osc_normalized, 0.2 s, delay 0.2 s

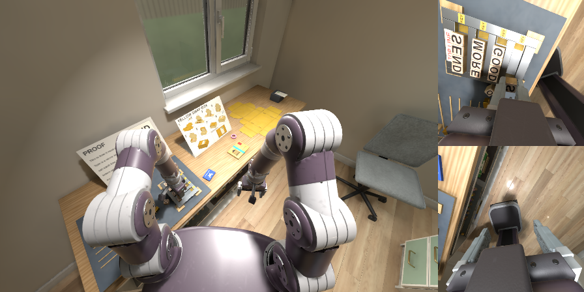R 330 -117 179, 0 0 -100, 0 -100 0, 94. L 341 244 90, -1 0 -100, -55 -83 1, 24. Base. Camera 21 6 851, 67 5 -74, 8 -100 0

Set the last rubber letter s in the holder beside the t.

[0.000, 0.000, 0.000, 0.000, 0.000, 0.000, -1.00, 0.001, -0.004, -0.072, 0.001, 0.005, -0.017, 0.75, 0.000, 0.000, 0.000]
